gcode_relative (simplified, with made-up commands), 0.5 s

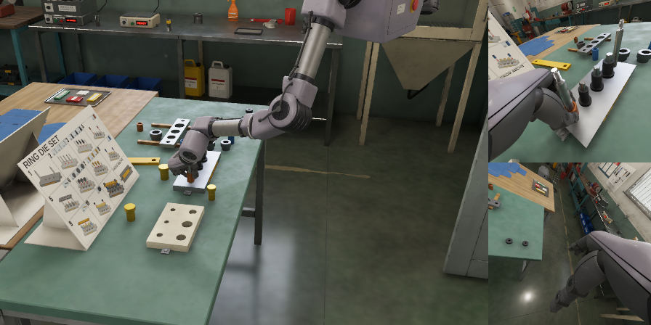R 449 -425 377, 0 0 -100, 100 0 0, 96, tips 15 -12 123, 26 105 124, 5 106 125, -16 106 122, -40 102 103. L 401 406 57, 2 -37 -93, -100 1 -3, 17, tips 15 -30 124, 22 -62 125, 5 -63 126, -12 -43 56, -28 -40 51. Base. Camera -608 1380 869, 55 -68 -48, -78 -63 2

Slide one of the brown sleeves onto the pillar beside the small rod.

T2 G91 G1 X-0.4 Y0.3 Z-2.2 A0.0 B0.0 C0.0 S18.1
T2 M100 (thumb) -2.8 31.0 12.1
T2 M100 (index) 1.0 -14.3 4.9
T2 M100 (middle) 0.0 -17.3 7.4
